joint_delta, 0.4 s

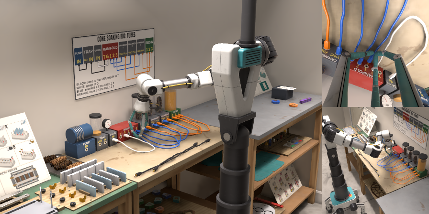R joints 61 29 -80 92 54 -81 -29, 637 -88 884, 19 1 -98, -5 100 0, 0, tips 0 -13 198, 2 1 200, -3 3 196. Torso joints 477. Base. Camera -891 1451 1634, 64 -72 -26, -75 -66 0

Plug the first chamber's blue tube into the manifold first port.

R500499499497497503498533t500525490i468482481m524485487 B500500500
